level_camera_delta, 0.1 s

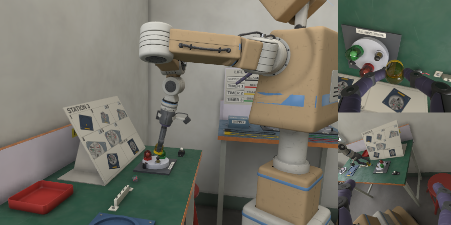R 381 28 1282, -83 50 -26, -2 44 90, 126, tips 0 -74 146, 0 74 147. L -32 280 882, -21 97 12, -3 12 -99, 26, tips 0 21 146, 0 -21 146. Base. Camera 395, 0 17 99, 100 -1 0

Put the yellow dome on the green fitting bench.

R500500500 L504504469489544509485t500481492i500528488 B500500500
